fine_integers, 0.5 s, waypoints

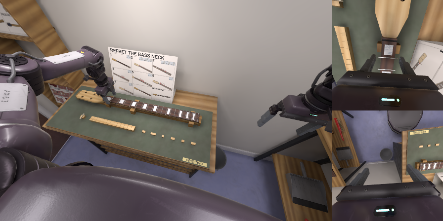R 420 -291 304, 0 0 -100, 0 100 0, 110. L 538 493 80, 0 0 -100, 100 2 0, 68. Base. Head 16 54. Camera 126 20 679, 56 16 -82, 27 -96 0
41979,-29120,30426,0,-31398,-2,11000,53805,49273,7957,21981,22425,19,6832,0,0,0,2723,9502

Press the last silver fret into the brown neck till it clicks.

42019,-29108,30411,1,-31395,-20,11000,53831,49239,7937,21984,22426,-7,2832,3,1,1,2721,9502
